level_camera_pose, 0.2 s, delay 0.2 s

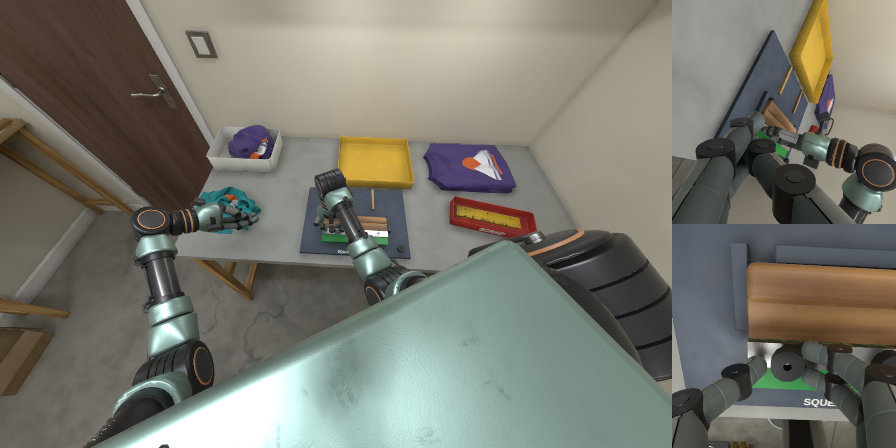R -16 694 418, 0 100 0, 100 0 4, 27, tips 0 -22 145, 12 22 146, -12 21 146. L -252 546 386, 69 50 52, 40 -87 30, 0, tips 0 -28 139, 12 -25 157, -12 -19 153. Base. Camera 1554, 0 85 53, 100 0 0
R496673355500600500600500504027t500500500i500500500m500500500 L437637346569550552540413530000t500500500i500500500m500500500 B500500500

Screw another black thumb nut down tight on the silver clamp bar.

R496673354500600500557500582029t500499501i500501500m500501500 L437636346t500494495i500506499m500505501
